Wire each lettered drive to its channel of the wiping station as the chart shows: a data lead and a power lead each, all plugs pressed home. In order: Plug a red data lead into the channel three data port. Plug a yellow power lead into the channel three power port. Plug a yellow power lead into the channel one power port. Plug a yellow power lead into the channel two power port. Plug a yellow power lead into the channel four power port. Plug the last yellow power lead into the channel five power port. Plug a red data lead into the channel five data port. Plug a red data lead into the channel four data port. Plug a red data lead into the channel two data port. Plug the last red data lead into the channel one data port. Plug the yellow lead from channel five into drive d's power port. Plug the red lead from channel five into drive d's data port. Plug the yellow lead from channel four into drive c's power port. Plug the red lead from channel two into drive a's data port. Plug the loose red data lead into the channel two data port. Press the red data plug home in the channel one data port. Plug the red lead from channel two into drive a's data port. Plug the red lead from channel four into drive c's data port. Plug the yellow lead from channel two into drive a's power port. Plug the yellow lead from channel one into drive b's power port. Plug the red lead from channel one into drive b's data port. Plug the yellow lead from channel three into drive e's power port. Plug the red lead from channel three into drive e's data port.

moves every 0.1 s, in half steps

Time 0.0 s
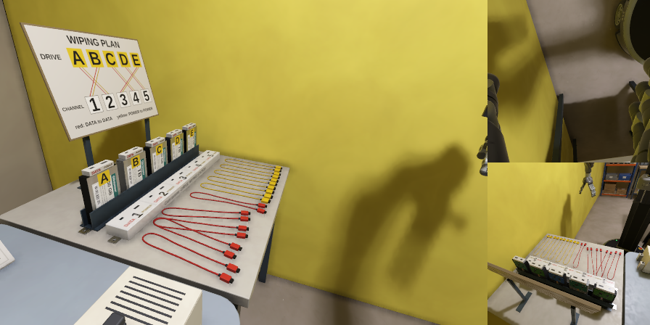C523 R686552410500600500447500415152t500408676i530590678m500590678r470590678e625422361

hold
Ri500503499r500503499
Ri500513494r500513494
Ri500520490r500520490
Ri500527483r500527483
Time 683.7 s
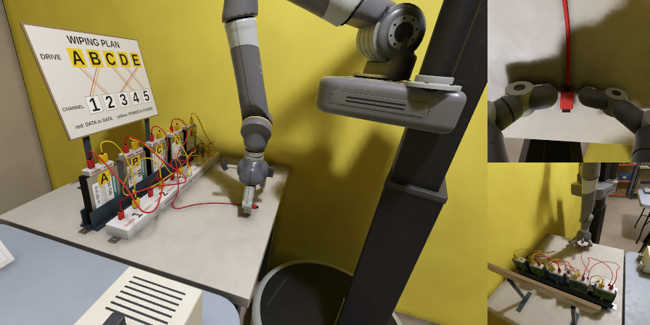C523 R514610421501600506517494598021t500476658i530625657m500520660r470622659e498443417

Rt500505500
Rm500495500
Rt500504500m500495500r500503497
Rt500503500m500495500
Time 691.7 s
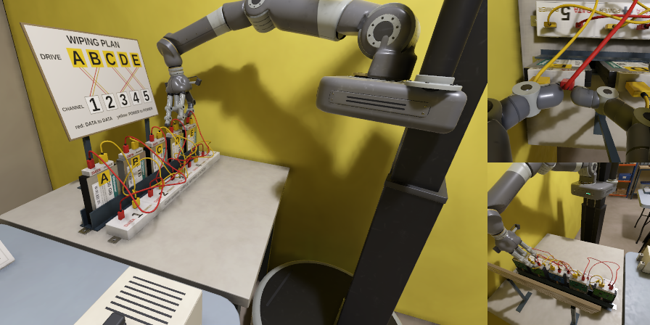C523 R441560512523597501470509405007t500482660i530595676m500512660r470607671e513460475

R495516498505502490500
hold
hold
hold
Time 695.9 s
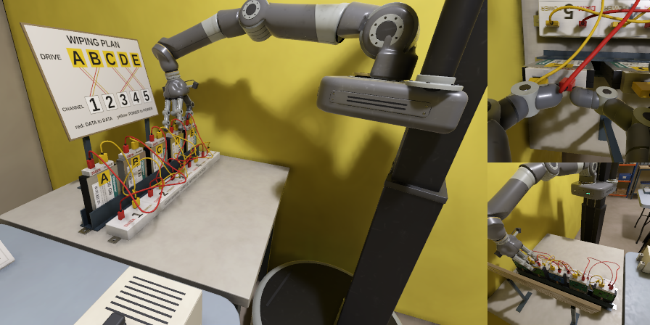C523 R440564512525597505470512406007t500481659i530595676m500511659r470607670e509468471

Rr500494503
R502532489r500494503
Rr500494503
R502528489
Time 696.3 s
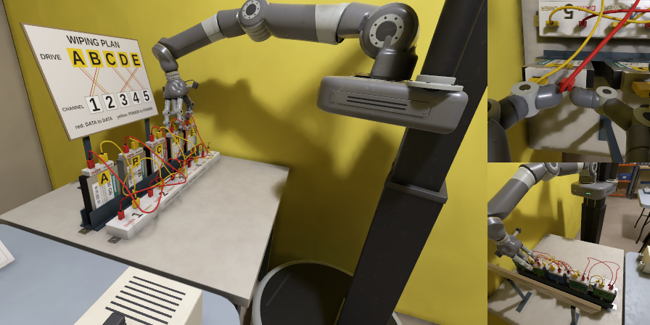C523 R440564512526597505470513406007t500481659i530595676m500511659r470599674e508468471

R502524489r500496502
R499518487
R499516487
R499520487
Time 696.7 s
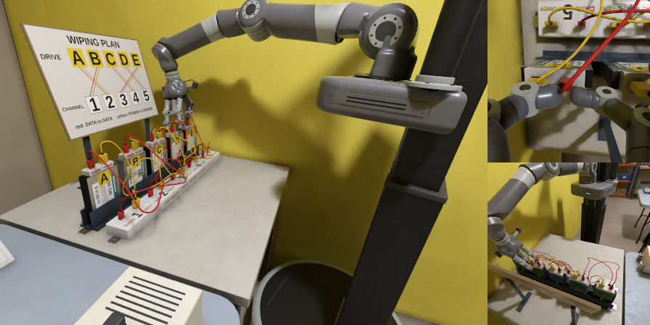C523 R440564512526597504470512406007t500481659i530595676m500511660r470596676e508468471

R499524487
R499530487
R501534487
R502536489
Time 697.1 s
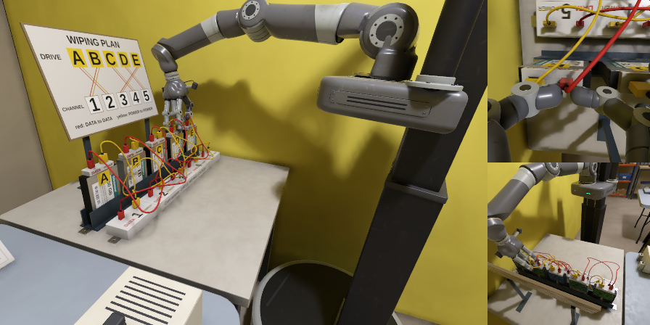C523 R440565511526597504469512406007t500482658i530595676m500512660r470596676e508468471

hold
R503532490
hold
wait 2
R502526495
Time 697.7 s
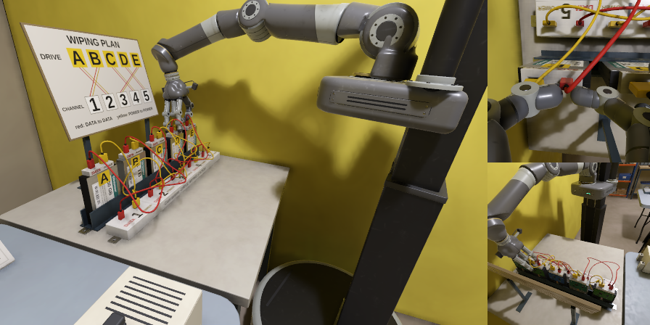C523 R440565511526597504469512406007t500482658i530595676m500512660r470596676e508468471

R501520497
R501514502
R501510504t500521487
R501510504t500516490i500508496m500478485r500507496
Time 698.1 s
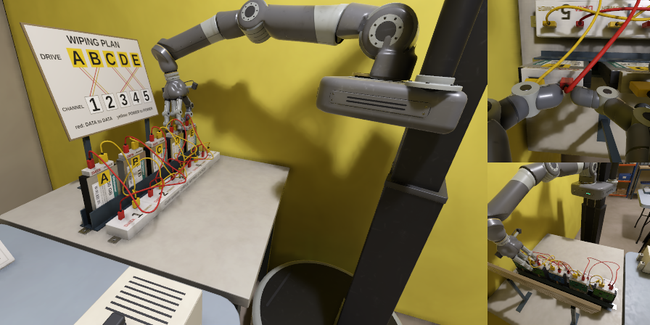C523 R440564511526597503469512406007t500482659i530595676m500512661r470596676e508469471

Rt500506496i500520489m500493495r500517491
R501510502t500499499i500522487m500504499r500521488
Rt500498499i500519487m500506500r500516489
Ri500513490m500506500r500508493
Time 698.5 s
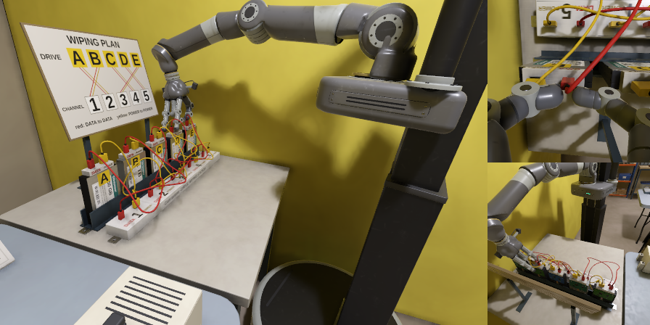C523 R440565512526597503469511406010t500482658i530617663m500515660r470615665e508470471

Rr500506495
Rt500498500m500501500r500505496
Rr500505496
Rr500505496
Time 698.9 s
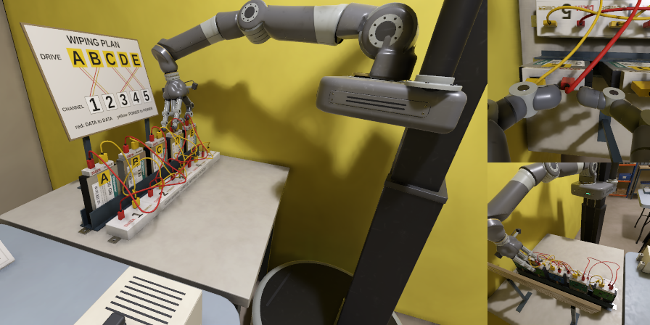C523 R440565512526596503469512406015t500480657i530624657m500518660r470617663e508470471

Rt500499501i500500499r500505496
Rr500505496
Ri500501499r500504496
Ri500503497
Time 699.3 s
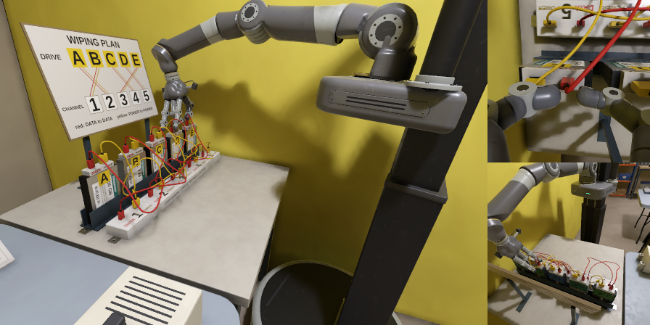C523 R440565512526597503469511406015t500480657i530621661m500518660r470623659e508470471

R503506501t500499501i500503497
R503504501499500498500i500505496
R501500502502500499500
R501492504506498498500t500499501i500504496
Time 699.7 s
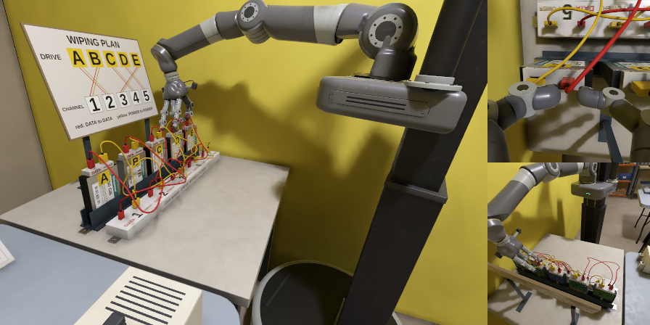C523 R440564512527596505469513406015t500479658i530624658m500518660r470624657e508469470

R503482507510498498500t500495501i500501499m500504500
R502478512508500499500t500487501m500511500
R506478515504500500500m500510500
R507480519t500493500
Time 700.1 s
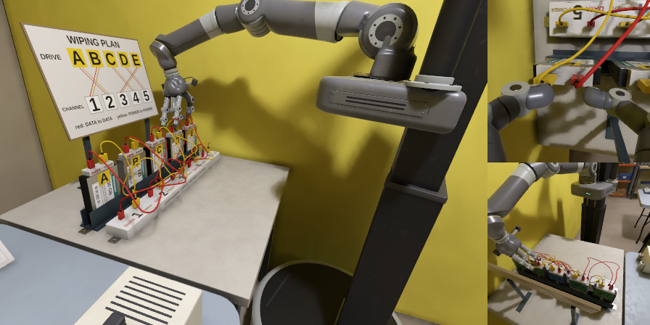C523 R440561514527596510470519407028t500473658i530625657m500524660r470624657e508464470

R507478523501498504500t500498499
R507478523500498504500t500501500
R509476522498500505500t500501500e519482522
R509478522498500505500
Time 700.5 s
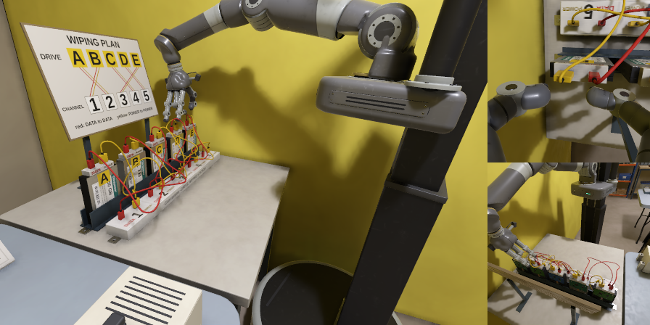C523 R442555519524596511470518406036t500469658i530625657m500528660r470624657e512459473

R509478522498500505500
R507482517497500503500
R504490509
R502498506
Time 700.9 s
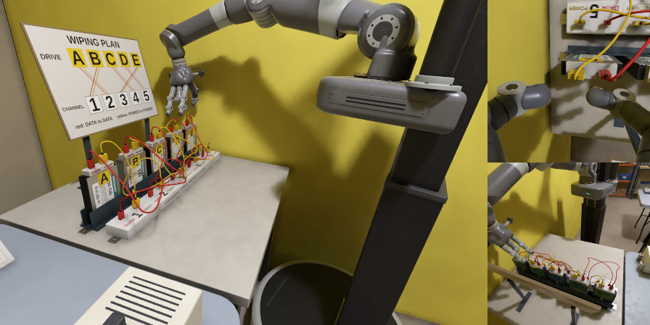C523 R444551523522597509470516406036t500469658i530625657m500528660r470624657e514457476

hold
hold
hold
R504484494498498505500t500501499m500498499
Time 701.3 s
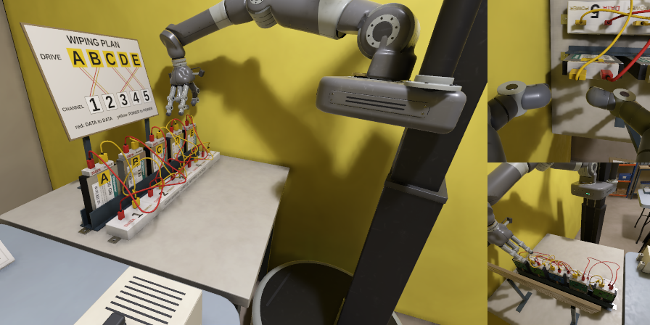C523 R444551523522597509470515406036t500469658i530625657m500528660r470624657e514457476

R508470488495496508500t500505498i500496504m500492497r500496504
R522456474492496512500t500502499i500499500m500497499r500500501
R533456457490496513500t500506498i500497503m500492497r500495504
R541470441492496512500t500500501i500502498m500500501r500501499
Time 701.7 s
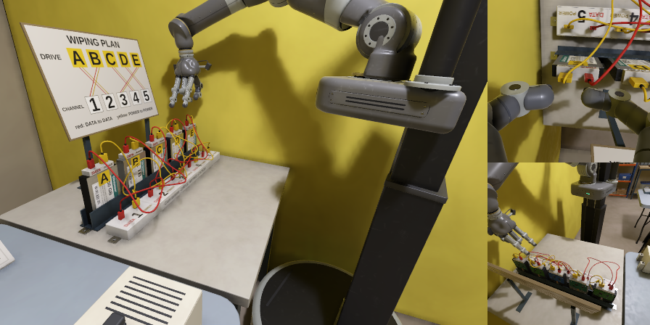C523 R449542516512599505472508404025t500473656i530623659m500522657r470620661e524440480

R548490430495498508500t500503500i500497503m500495499r500499500
R551500422496500506500t500499502i500501499m500504503r500505496
R556500414498500507500t500499501i500504496m500504502r500505496e555432493
R564502406498500507500i500504496r500505496
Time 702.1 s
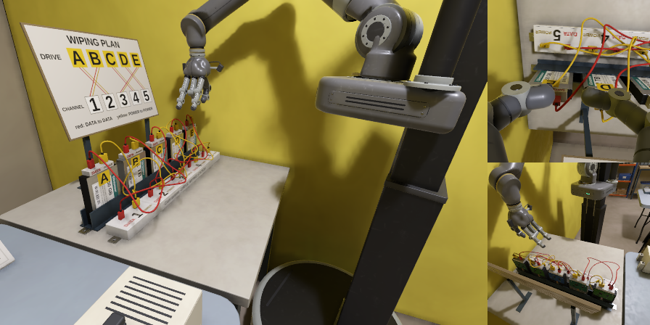C523 R461542498506600504472505404028t500473658i530622660m500524660r470622659e537423479

R571502401497500508500i500504496r500504496
R570502400497500510500
R567504401497500510500i500503497r500502498
R565508402497500510500r500504496
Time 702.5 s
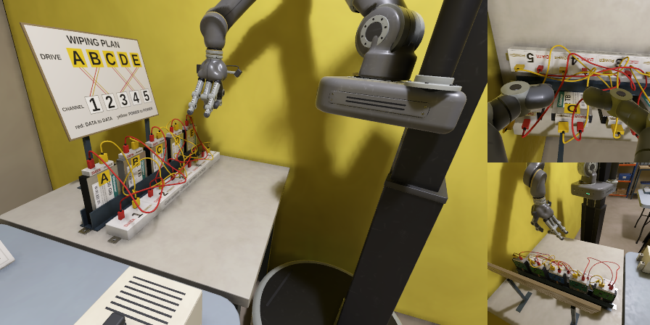C523 R474543478499600503472503404029t500473658i530621660m500525660r470621660e548408472

R560518406497500510500
R553528411500498511500i500503497
R545540418501498513500r500503497
R537542430501500514500i500503497
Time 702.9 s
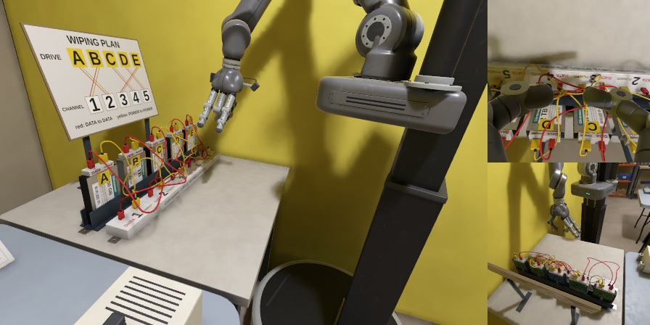C523 R487550456489599504472501404029t500472658i530619662m500525660r470621660e550400462

R523532455502500510500i500503497
R511520474500500506500i500503497
R508516482500500504500i500506494r500503497e485500482
R509516484501500504500i500507494e482500481
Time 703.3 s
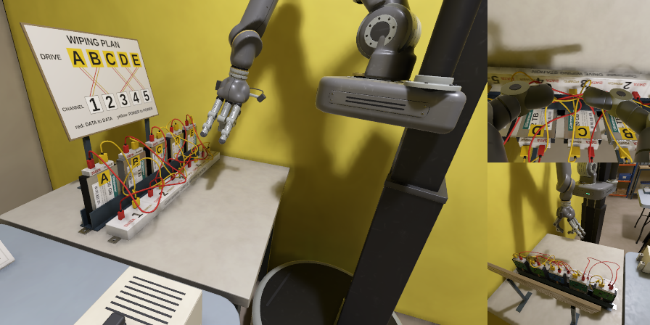C523 R490555450484599505472500404029t500472658i530618662m500525660r470620661e545399454

R507516484502500506500e478500472
R506518483502500506500i500505496r500503497e475500463
R506516483502500506500i500502498e471500453
R509514484i500501499r500503497e475500458
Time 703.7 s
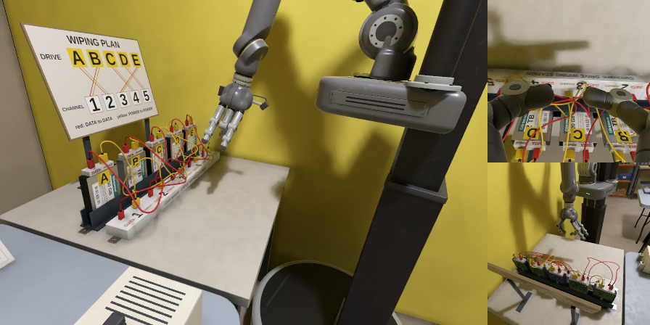C523 R491559446480598506472500404029t500472658i530624658m500525660r470619662e540399446

R509512486501500502500r500503497e484504481
R506512487501500504500r500506494e489508500
R504512488501500504500r500507494e493510516
R504512488501500504500e496514529
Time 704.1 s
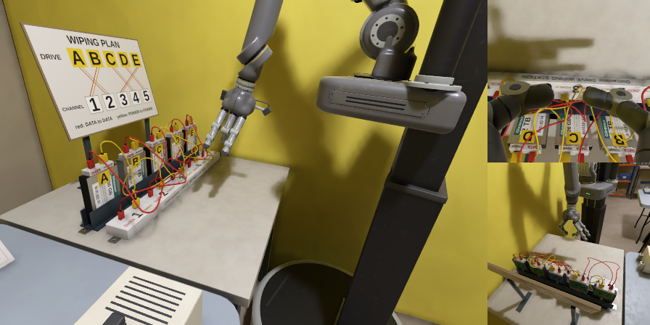C523 R492562443478597507472500404029t500472658i530625657m500525660r470621661e537400445

R504512488501500504500r500505496e499514535
R504512488501500504500r500502498e498516533
R506512487500500504500r500501499e497516531
R506512487500500504500e496516527
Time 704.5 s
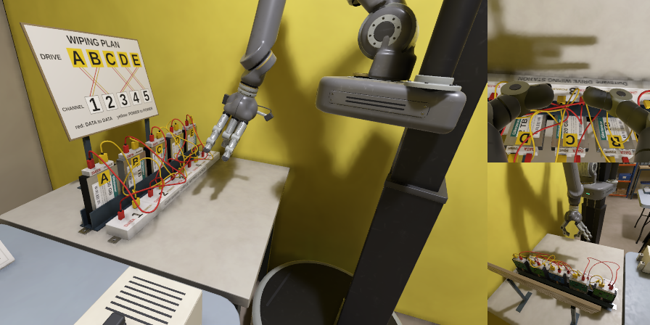C523 R493564440475597507472500404029t500472658i530625657m500525660r470624657e536403452

R504512488501500504500e493518526
R504512488501500504500
R509518484502500506500
R508518482500500506500e487532537
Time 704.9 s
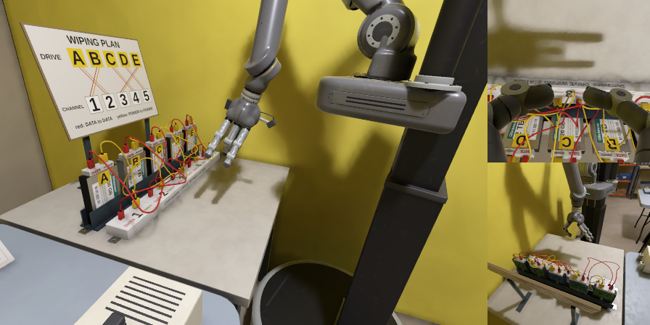C523 R495568437472596509472500404029t500472658i530625657m500525660r470624657e534408458

R504510488500500504500e495520526
Re499506509
hold
hold
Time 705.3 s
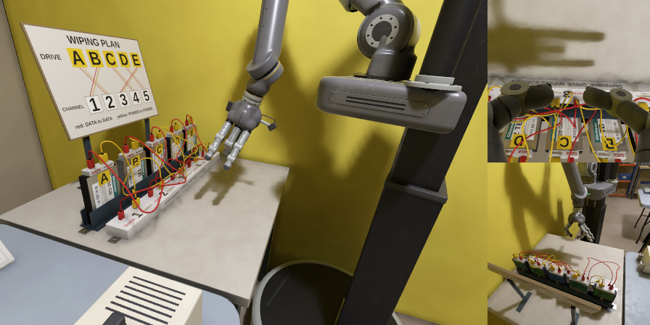C523 R495569436470595509472500404029t500472658i530625657m500525660r470624657e533411461

hold
hold
hold
hold
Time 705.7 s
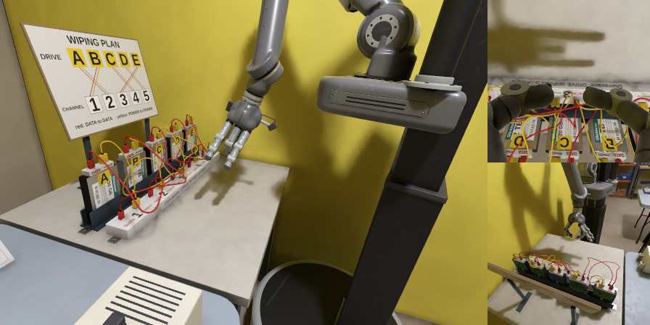C523 R495569436470595509472500404029t500472658i530625657m500525660r470624657e533411461

hold
hold
hold
hold
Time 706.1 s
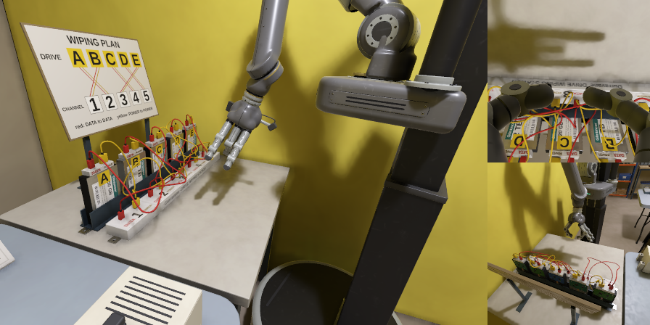C523 R495569436470595509472500404029t500472658i530625657m500525660r470624657e533411461

done
